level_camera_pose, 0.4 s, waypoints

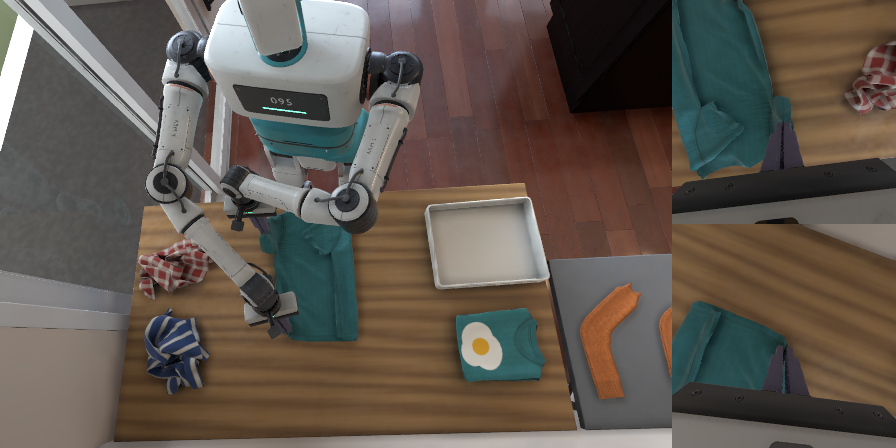R -217 1064 29, 8 95 -30, -97 0 -24, 5. L -283 1015 311, 0 99 -14, -100 -1 -3, 2. Base. Camera 1899, -7 95 30, 100 7 0
R446766257508595470403500476005 L429754328500599486400499497002 B500500500

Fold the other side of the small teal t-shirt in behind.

R449765258508595470403500476007 L442748328494599489400493496000
